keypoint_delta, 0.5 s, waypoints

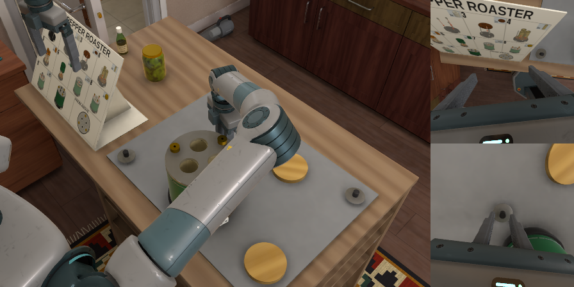R 20 994 872, 0 100 0, 46 0 -89, 36. L -452 759 998, 0 100 0, 84 0 -54, 128. Base. Camera 1056, -1 75 66, 100 1 0

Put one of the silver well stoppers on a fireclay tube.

R501527500499501499499501499 L500500500500500500500500500 B500499500
